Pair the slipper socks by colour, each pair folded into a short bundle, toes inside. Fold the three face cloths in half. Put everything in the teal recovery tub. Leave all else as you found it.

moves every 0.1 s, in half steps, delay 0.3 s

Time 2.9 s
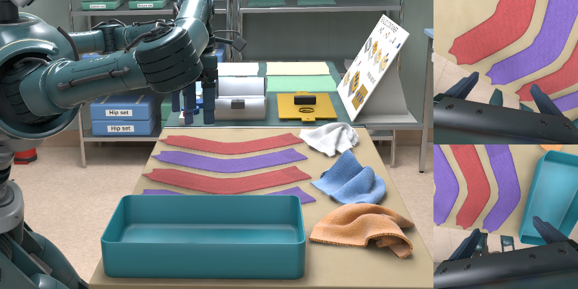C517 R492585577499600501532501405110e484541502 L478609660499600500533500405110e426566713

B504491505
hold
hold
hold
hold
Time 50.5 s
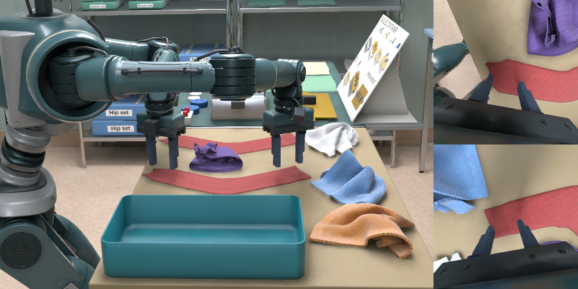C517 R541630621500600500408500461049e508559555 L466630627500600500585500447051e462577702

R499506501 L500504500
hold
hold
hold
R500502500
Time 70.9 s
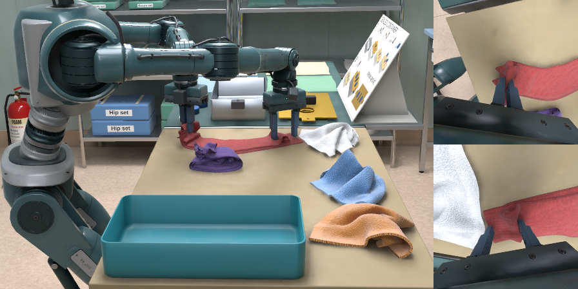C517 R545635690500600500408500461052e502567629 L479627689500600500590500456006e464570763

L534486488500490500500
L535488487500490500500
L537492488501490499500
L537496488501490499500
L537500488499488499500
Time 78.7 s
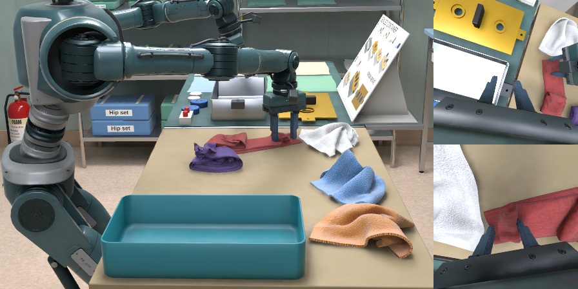C517 R545636689500600500408500461047e502567630 L523600737535594500502499400036e445558782

R496506496500500500496
R494508497
R494508497500500500495
R494508497
R496506496500500500495
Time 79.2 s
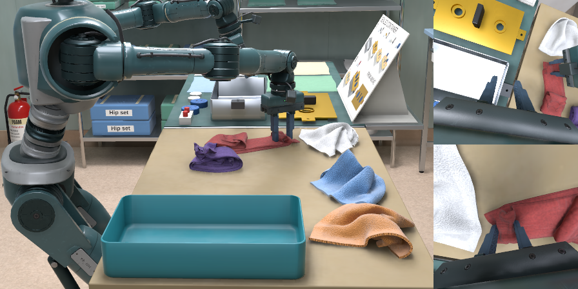C517 R544636689500600500408500461033e503566627 L523600737535594500502499400036e445558782

R493506496
R494508497500500500496
R494508497
R496508496500502500495
R493508496
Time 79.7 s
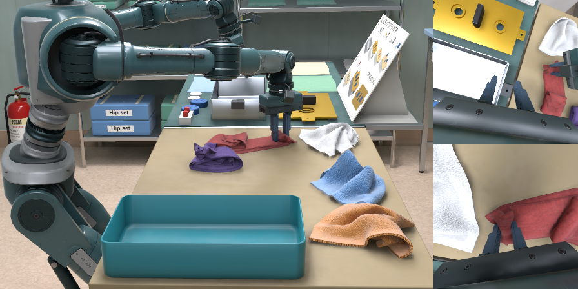C517 R542636688500600500408500461023e503566626 L523600737535594500502499400036e445558782

R493506496500500500493
R493508496500498500493
R494508497500500500500
hold
R497508497
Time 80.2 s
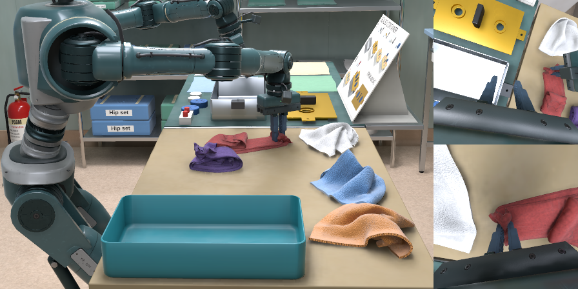C517 R541636688500600500408500461008e504566624 L523600737535594500502499400036e445558782

hold
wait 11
R499498499
R496494496499502501500
R493486496499506501500
R489476497500506500500
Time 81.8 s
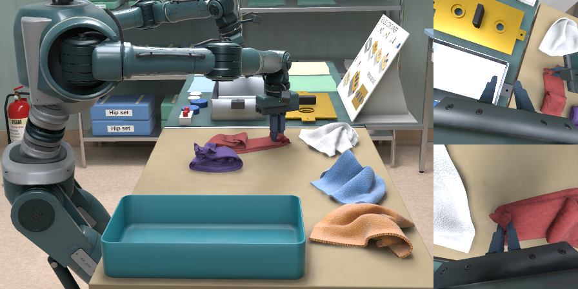C517 R540636688500600501408501461008e504566623 L523600737535594500502499400036e445558782

R486468497500508500500
R484468496499508501500
R480470494499510501500
R476472496500510500500 L500500500
R472474495500510500500
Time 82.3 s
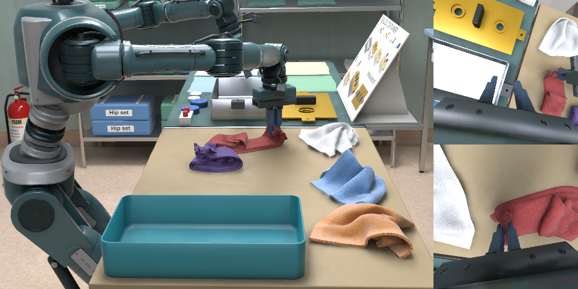C517 R538630687500600500406500466008e504563621 L523600737535594500502499400036e445558782

R467478493500510500500
R467480493500510500500
R466484492500510500500
R465486493500510500500
R465488493500510500500
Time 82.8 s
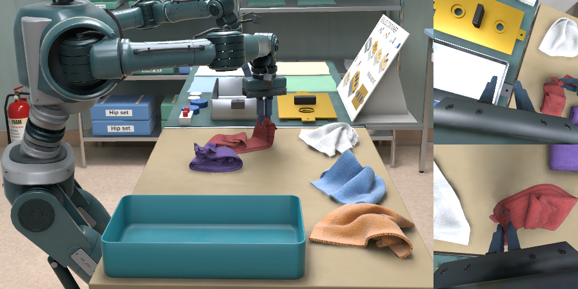C517 R530623685500600500403500475008e505558616 L523600737535594500502499400036e445558782

R463492492499510501500
R463498492499510501500
R462500493500510500500
R462502493500510500500
R463504492500510500500
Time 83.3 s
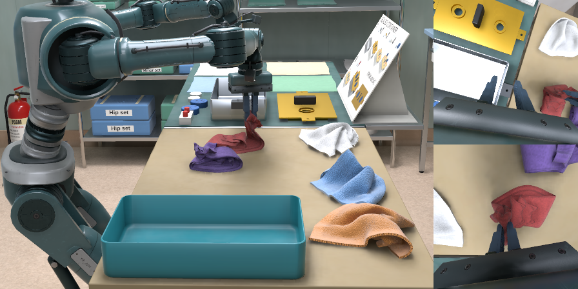C517 R521620683499600499401499484008e506555611 L523600737535594500502499400036e445558782

R463506492500510500500
R465512493500512500500
R467518493500512500500
R472524495500512500500
R477526494500510500500
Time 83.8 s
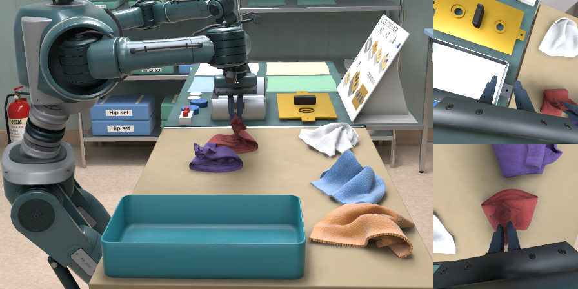C517 R510621681500600500400500493008e506555607 L523600737535594500502499400036e445558782

R482528496499510501500
R487528496500508500500
R493524499500506500500
R496518499500504500500
hold
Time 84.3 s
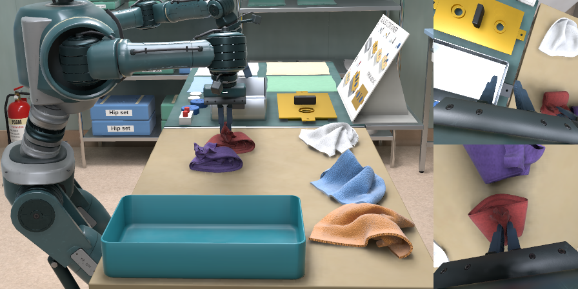C517 R504628680499600499400499503008e506557606 L523600737535594500502499400036e445558782

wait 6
R500502500
hold
hold
hold
hold
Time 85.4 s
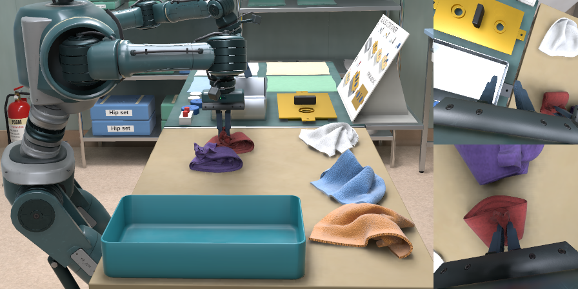C517 R503631679500600500400500505008e506559606 L523600737535594500502499400036e445558782

R497498500500502500505
R493496501500502500510
R493496501
R493496501500500500509
R492496500
R492496500500500500509
R492496500
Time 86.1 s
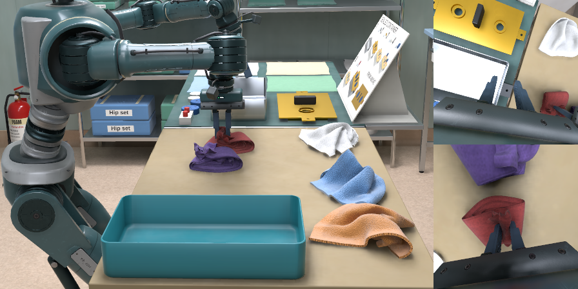C517 R502630680500600500400500506018e506559606 L523600737535594500502499400036e445558782

R490496501
R487498501
R482500502
R480500500
R482500502
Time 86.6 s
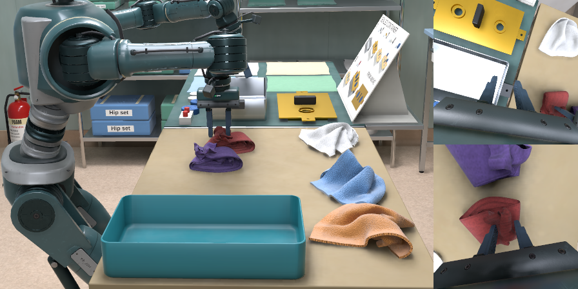C517 R500629680500600500400500506036e506558606 L523600737535594500502499400036e445558782

R484500502
R484500502
R484500502
R487500501
R489500500
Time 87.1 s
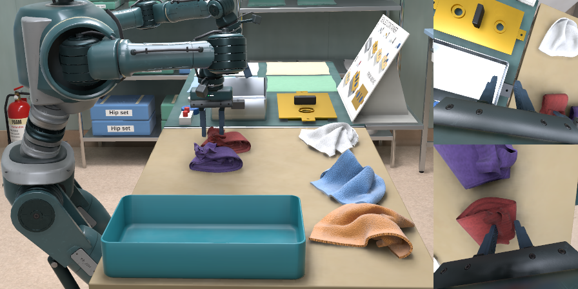C517 R495629680500600500400500506036e506558607 L523600737535594500502499400036e445558782

R492498500
R492494500e500490500
R493490501
R494488500
R496484501
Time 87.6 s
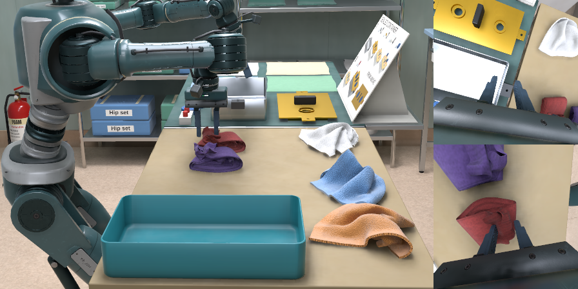C517 R492629680500600500400500506036e506558608 L523600737535594500502499400036e445558782

R497482500
R497482500
R499488499
hold
hold
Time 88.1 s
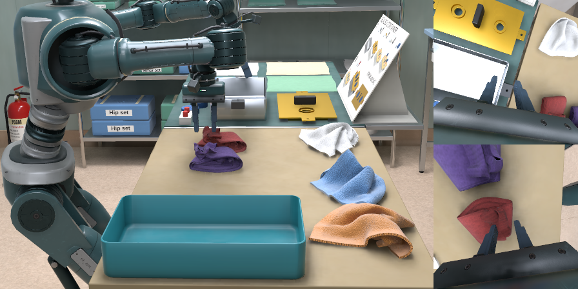C517 R490625680499600500400499506036e506555608 L523600737535594500502499400036e445558782

hold
R500492500
R500482500
R501470501
R503464500500498500500
R507468499499490499500
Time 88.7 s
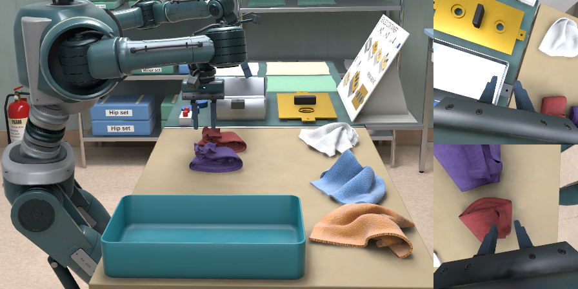C517 R490623680499600499400499506036e506554608 L523600737535594500502499400036e445558782

R511472497497482500500
R520478494496474499500
R528480488496468499500
R535480484496466499500
R541482481494466497500
